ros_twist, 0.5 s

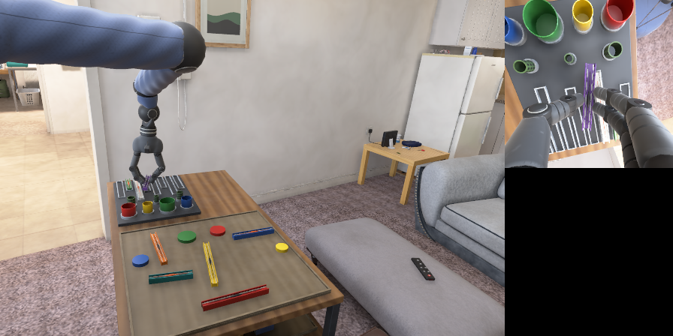R 818 16 93, -8 5 -100, -64 76 9, 13, tips 0 -19 177, 15 17 178, -15 17 179. Base. Camera -41 -923 616, 82 45 -35, 49 -87 5

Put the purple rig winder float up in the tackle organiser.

twist: {linear: {x: 0.111, y: 0.132, z: -0.043}, angular: {x: 0.04, y: -0.01, z: 0.39}}
gripper: {position: 0.000}
thumb: {thumb_x: 0.000, thumb_y: 0.000, thumb_z: 0.000}
index: {index_x: 0.000, index_y: 0.000, index_z: 0.000}
middle: {middle_x: 0.000, middle_y: 0.000, middle_z: 0.000}
cmd_vel: {linear: {x: 0.000, y: 0.000}, angular: {z: 0.000}}
